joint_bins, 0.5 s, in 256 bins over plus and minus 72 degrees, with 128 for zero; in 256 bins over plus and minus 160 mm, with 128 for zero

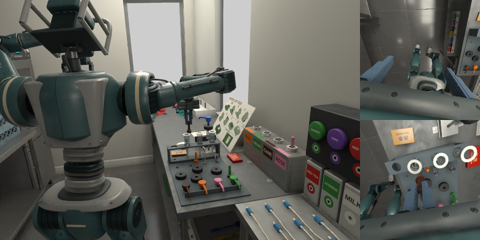R joints 102 64 -106 100 94 -84 21, 454 -342 238, -1 0 -100, 26 -97 0, 11. L joints 142 41 -102 112 134 -97 70, 322 144 487, 0 0 -100, 0 -100 0, 110. Torso joints 476. Base. Camera -722 -405 595, 96 9 -28, 8 -100 -5

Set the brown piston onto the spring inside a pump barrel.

125 119 129 119 129 130 128 20 128 128 128 128 128 128 128 255 128 128 128 128
